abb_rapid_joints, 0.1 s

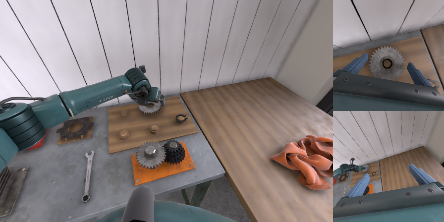R joints 80 115 -32 131 -71 69 25, 329 -385 408, 83 9 -55, 8 -100 -4, 110. L joints 76 10 -85 67 -126 62 43, 637 -10 48, 51 -17 -84, -34 -94 -1, 110. Torso joints 351. Base. Head -8 43. Camera 111 -11 476, 72 -10 -68, -14 -99 0
T_ROB_R: MoveAbsJ [80.4,114.6,-31.8,131.0,-71.3,69.4,25.0], vmax, fine, tool0;
T_ROB_R: g_MoveTo 110.0;
T_ROB_L: MoveAbsJ [76.1,10.2,-85.2,67.0,-125.5,61.9,42.7], vmax, fine, tool0;
T_ROB_L: g_MoveTo 110.0;
Set_torso [350.8];
Set_base [0.0,0.0,0.0];
Set_head [-8.0,43.0];

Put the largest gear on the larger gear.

T_ROB_L: MoveAbsJ [74.8,9.8,-85.8,66.1,-126.5,60.5,43.0], vmax, fine, tool0;
Set_base [-0.1,0.0,0.0];
